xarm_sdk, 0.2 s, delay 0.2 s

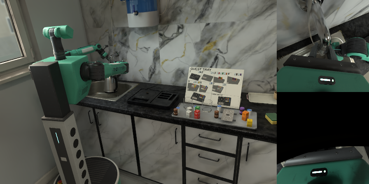R 789 -31 50, 5 34 -94, 87 -48 -12, 29. L 872 8 256, 30 -49 -82, -74 -66 13, 33. Base. Camera -1144 -949 804, 87 29 -39, 28 -96 -10
right.set_servo_cartesian([789.3, -30.6, 50.2, -172.4, -18.8, 58.9])
right.set_gripper_position(226)
left.set_servo_cartesian([872.1, 8.5, 256.4, 171.3, -33.8, -43.3])
left.set_gripper_position(259)
base.move(0.0, 0.0, 0.0)

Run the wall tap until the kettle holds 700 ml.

right.set_servo_cartesian([789.3, -30.8, 52.1, -172.3, -19.4, 58.8])
right.set_gripper_position(1)
left.set_servo_cartesian([873.7, 11.0, 259.0, 169.9, -34.4, -45.8])
left.set_gripper_position(0)
base.move(0.1, 0.0, 0.0)
